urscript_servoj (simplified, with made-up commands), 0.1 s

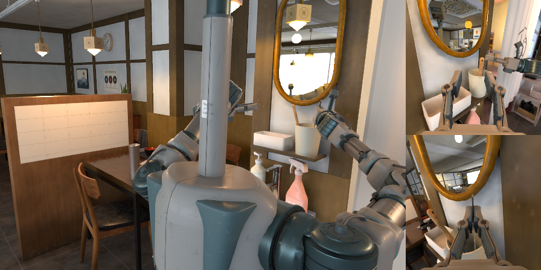R joints 92 7 -68 68 13 -26 -110, 726 125 605, 81 57 16, 59 -80 -13, 2. L joints 135 -3 124 90 -46 -110 70, 603 351 607, 70 -69 16, -70 -71 0, 44. Torso joints 383. Base. Camera -395 -368 728, 69 70 -20, 71 -70 1
right: servoj([1.6105, 0.1177, -1.1927, 1.1883, 0.2189, -0.4570, -1.9139])
right: rq_move(251)
left: servoj([2.3517, -0.0528, 2.1659, 1.5621, -0.7944, -1.9147, 1.2210])
left: rq_move(137)
set_torso([0.383])
set_base([0.000, 0.000, 0.0000])

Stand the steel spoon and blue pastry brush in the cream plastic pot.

right: servoj([1.5987, 0.1177, -1.1888, 1.1900, 0.2049, -0.4541, -1.9102])
right: rq_move(255)
set_base([0.000, 0.000, -0.0001])
